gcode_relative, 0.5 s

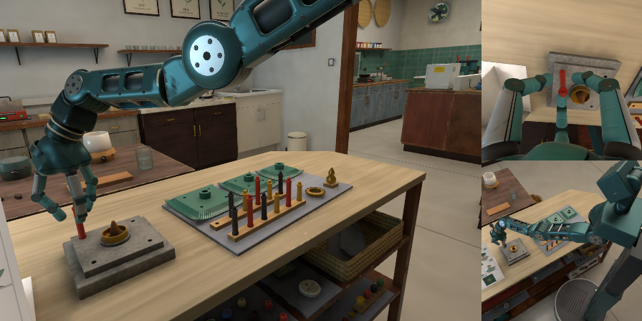R 687 94 100, -1 0 -100, -78 -63 1, 36, tips 0 -26 152, 24 14 152, -23 13 152. Base. Camera 164 429 360, 40 -87 -30, -91 -40 -4

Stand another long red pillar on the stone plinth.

G91 G1 X-1.7 Y-1.2 Z33.9 A0.0 B0.0 C0.0 S36.8
